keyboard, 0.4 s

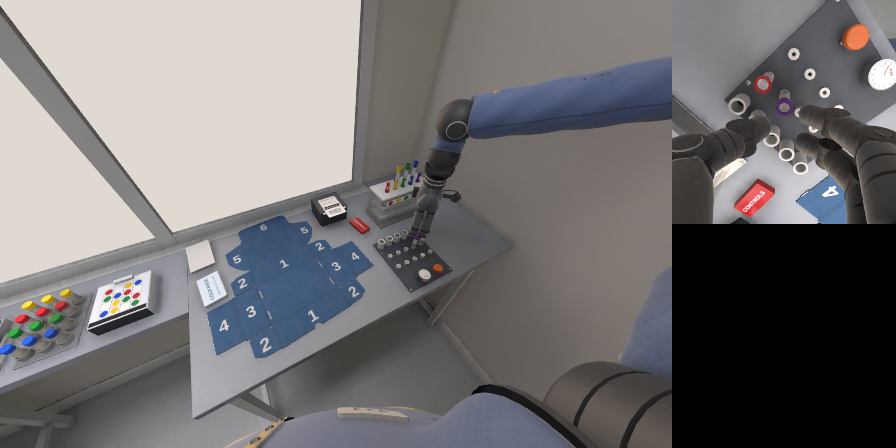R 280 552 542, 0 100 1, -31 1 -95, 24, tips 0 -24 176, 15 24 179, -15 22 178. Base. Camera 668, 0 71 71, 100 0 0

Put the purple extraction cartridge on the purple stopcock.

> d1 f2
